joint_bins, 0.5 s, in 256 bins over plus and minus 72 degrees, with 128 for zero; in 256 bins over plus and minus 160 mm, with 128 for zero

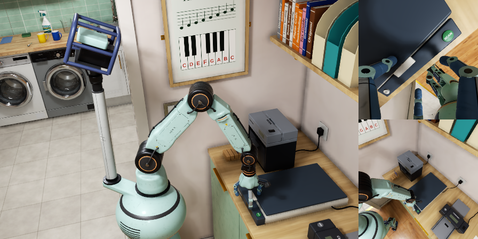R joints 63 33 117 9 28 140, 197 -394 70, 1 -1 -100, -86 51 -2, 99, tips 0 -58 146, 50 29 147, -50 29 147. Torso joints 322. Camera -1024 -885 1303, 70 49 -51, 53 -85 -8

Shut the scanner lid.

129 118 128 126 137 129 255 128 106 126 145 138 128 112 138 128 128
